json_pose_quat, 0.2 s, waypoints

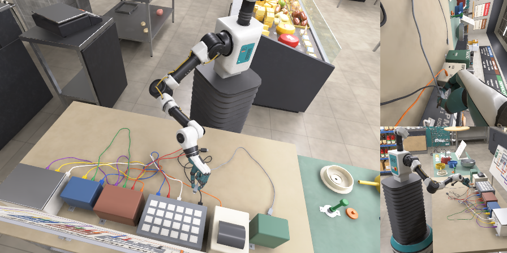R 499 -507 78, 46 -53 -71, 75 67 -2, 3, tips 15 35 124, 16 61 125, 7 46 62, -10 43 56, -22 41 50. Base. Camera 797 -763 910, -55 36 -75, 47 88 7
{"arm": {"position": [0.499, -0.507, 0.078], "rotation": [0.343, 0.376, 0.845, -0.162], "gripper": 0.003, "thumb": [0.015, 0.035, 0.124], "index": [0.016, 0.061, 0.125], "middle": [0.007, 0.046, 0.062], "ring": [-0.010, 0.043, 0.056], "little": [-0.022, 0.041, 0.050]}, "base": [0.000, 0.000, 0.000]}

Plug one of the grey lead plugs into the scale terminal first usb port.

{"arm": {"position": [0.508, -0.536, 0.062], "rotation": [0.355, 0.336, 0.861, -0.138], "gripper": 0.000, "thumb": [0.019, 0.062, 0.112], "index": [0.021, 0.034, 0.113], "ring": [-0.010, 0.043, 0.055], "little": [-0.022, 0.041, 0.051]}}
